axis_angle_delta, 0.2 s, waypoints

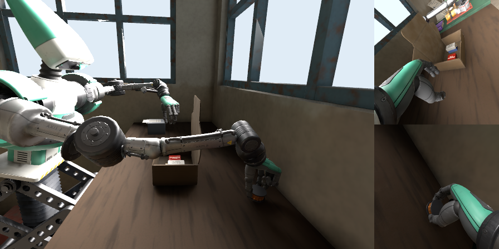R 763 -237 29, -1 0 -100, 85 52 -1, 37, tips 15 18 125, 24 69 125, 7 72 126, -10 40 65, -21 39 58. L 496 204 136, 8 -16 -98, -47 87 -18, 52, tips 15 -13 125, 24 -80 125, 6 -80 126, -10 -40 66, -22 -39 60. Base. Camera 509 -704 360, 8 96 -25, 100 -8 2

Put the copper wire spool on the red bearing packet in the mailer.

right position: -0.1 0.0 3.1; gripper: 2.0; thumb: 0.1 1.0 -0.2; index: -0.1 -0.4 -0.1; middle: 0.0 -0.7 -0.2; ring: 0.0 0.0 -0.3; little: 0.1 0.1 -0.3
left position: 0.0 0.0 0.0; gripper: 5.2; thumb: 0.0 0.1 0.0; index: 0.0 0.0 0.0; middle: 0.0 0.0 0.0; ring: 0.0 0.0 0.0; little: 0.0 0.0 0.0
base: 0.0 0.0 0.0
